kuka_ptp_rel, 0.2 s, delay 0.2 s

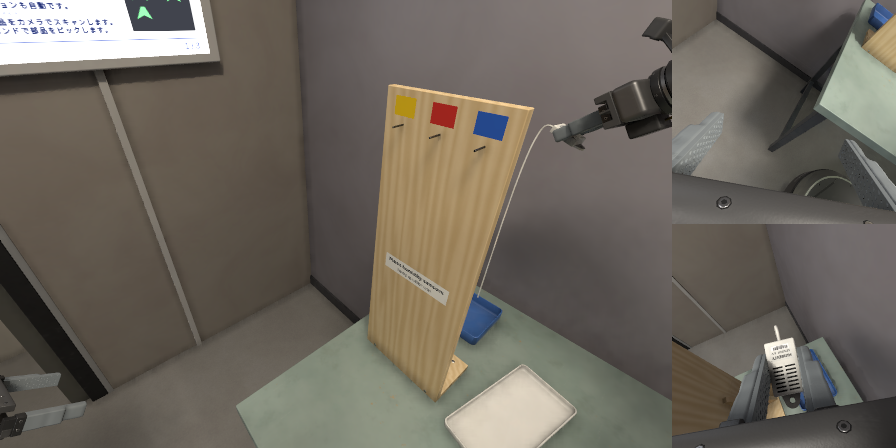R joints 137 61 -108 89 -64 14 -75, 626 -441 565, 72 28 -63, 35 -94 0, 26. L joints 24 89 -45 114 -26 12 -98, 463 421 199, 51 -56 -65, -60 -78 20, 110. Torso joints 783. Camera 139 -8 719, 84 -7 -54, -9 -100 0

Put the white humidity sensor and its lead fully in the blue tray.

R: PTP_REL {A1 -0.17, A2 0.22, A3 0.10, A4 0.40, A5 0.11, A6 -0.23, A7 0.13}
R: GRIP(0.0)
L: PTP_REL {A1 -1.96, A2 -0.08, A3 1.65, A4 -0.10, A5 0.23, A6 -0.03, A7 -0.23}
SET_torso({t1 -17.1})
